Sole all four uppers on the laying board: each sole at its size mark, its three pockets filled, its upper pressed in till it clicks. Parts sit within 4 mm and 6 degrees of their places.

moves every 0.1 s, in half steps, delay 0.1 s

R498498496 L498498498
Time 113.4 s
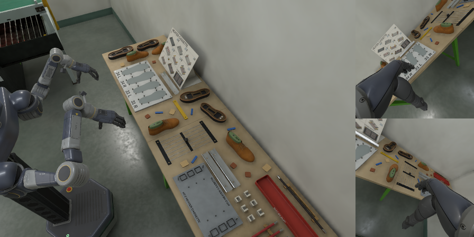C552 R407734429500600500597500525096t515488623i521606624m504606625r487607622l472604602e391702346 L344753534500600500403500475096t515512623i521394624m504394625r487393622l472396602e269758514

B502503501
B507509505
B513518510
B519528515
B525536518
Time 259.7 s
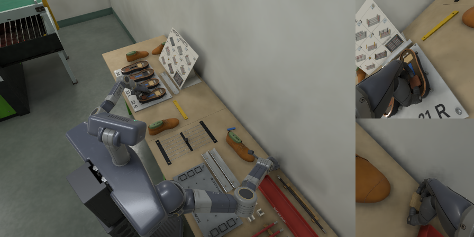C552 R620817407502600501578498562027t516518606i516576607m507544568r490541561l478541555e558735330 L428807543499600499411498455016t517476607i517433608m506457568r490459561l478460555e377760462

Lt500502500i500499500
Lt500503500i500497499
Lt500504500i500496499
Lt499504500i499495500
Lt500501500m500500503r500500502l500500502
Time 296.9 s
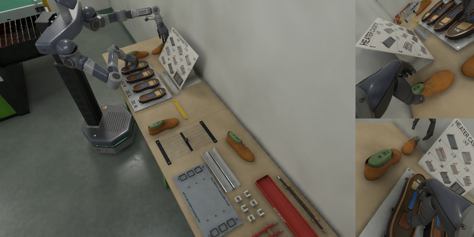C552 R397804628500600500588500547044t515507618i515587620m507544574r490540566l479539559e385759537 L455789697500600500454500589068t515494624i521412625m504412625r487411622l473412609e370746723

R498474498e506488502
R498476500e506490502
R498484500e504494502
Re502498500
hold
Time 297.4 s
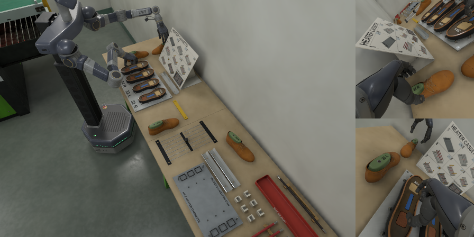C552 R396799628500600499588500547043t515507618i515586619m507544574r490540566l479539559e387756538 L455789697500600500454500589068t515494624i521412625m504412625r487411622l473412609e370746722

hold
L496518500
L494540500
L494552502
L496554502
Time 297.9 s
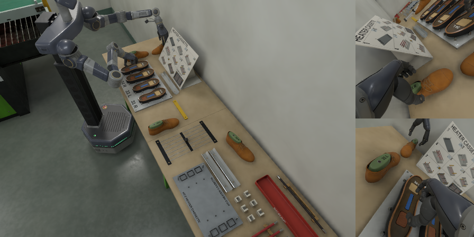C552 R396799628500600499588500547043t515507618i515586619m507544574r490540566l479539559e387756538 L455795697500600500454500589068t515494624i521412625m504412625r487411622l473412609e370748722

L498552498e500520490
L498548496e504516490
L498542498e502516490
L496534500e502514492
L498518498
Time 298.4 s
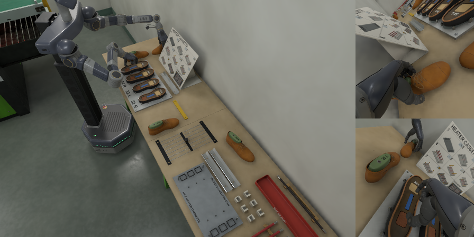C552 R396799628500600499588500547043t515507618i515586619m507544574r490540566l479539559e387756538 L455808697500600500454500589068t515494624i521412625m504412625r487411622l473412609e369754720

L498504498
hold
Lt500496500i500504500m500504500r500504500l500502500
Li500505500m500505500r500505500
Lt500496500i500505500m500505500r500505500l499501499
Lt500496500i500505500m500505500r500505500l499498499
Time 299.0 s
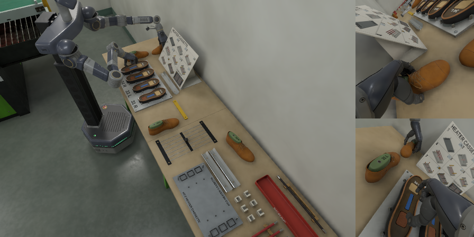C552 R396799628500600499588500547043t515507618i515586619m507544574r490540566l479539559e387756538 L455810697500600500454500589062t515492624i521415625m504415625r487415622l474416611e369755719

Lt500496500i500505500m500505500r500505500l499497498
Lt500496500i500505500m500505500r500505500l499497498
Lt500496500i500505500m500505500r500505500l499492498
Lt500496500i500505500m500505500r500505500
Lt500501500i500501500m500505500r500505500
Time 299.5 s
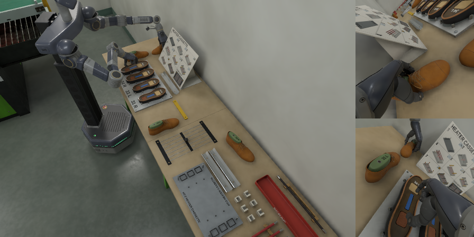C552 R396799628500600499588500547043t515507618i515586619m507544574r490540566l479539559e387756538 L455810697500600500454500589049t515486625i521423625m504422625r487422622l473416611e369755719

Lt500494499i500503499m500501499r500501500
Lt501479496i500509498m500504498r500502499
Lt503466492i500516497m500507498r500504499l500501500
Lt503464490i499518496m500509498
Lt503465490i499520496m500511498r500505499l500502501
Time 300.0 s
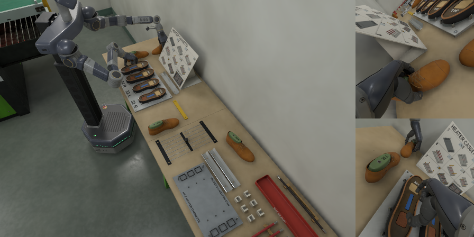C552 R396799628500600499588500547043t515507618i515586619m507544574r490540566l479539559e387756538 L455810697500600500454500589043t515483624i521425625m504425625r487424622l472410609e369755719

Li499521495m500511497r501505499l500503501
Lt501467490i500521495r501505499l500502501
hold
hold
R498484498 L498476498l500499500
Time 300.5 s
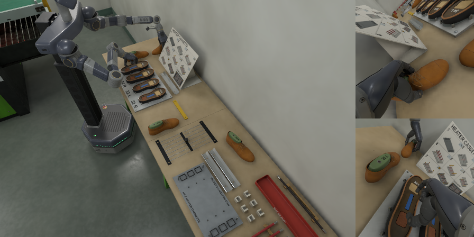C552 R396799628500600499588500547043t515507618i515586619m507544574r490540566l479539559e387756538 L455810697500600500454500589040t516481624i521426625m504426625r488426621l472413610e369755719

R498472498 L496456498
R496468498 L490440500
R496472498 L480434502
R496482498 L456428506e466478530
L436430510e448482536
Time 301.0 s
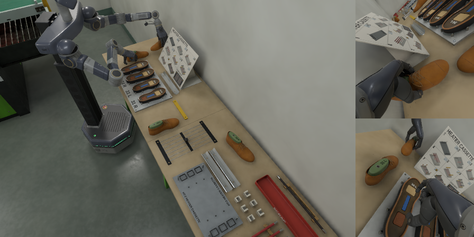C552 R396792628500600500588500547043t515507618i515586619m507544574r490540566l479539559e388754539 L452797698500600500454500589040t516481624i521426625m504426625r488426621l472413610e367752722

L438444510e452488530
L454460508e468492518
L476478502t500467489e486496508
Le496496502
hold
